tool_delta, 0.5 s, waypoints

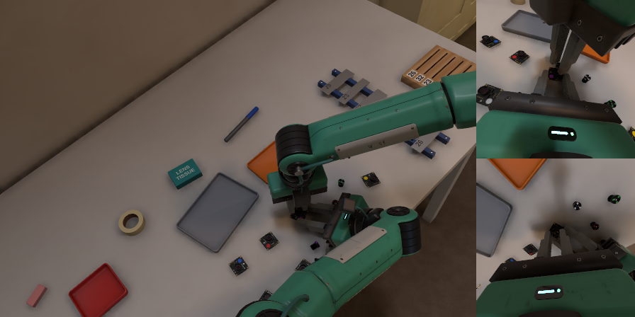R 18 832 429, -1 100 -2, 98 1 19, 17. L 37 854 415, -78 46 43, 49 0 87, 31. Camera 870, -11 82 56, 99 13 0

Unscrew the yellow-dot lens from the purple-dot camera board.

R500500500500500489496 L500500500500500500490
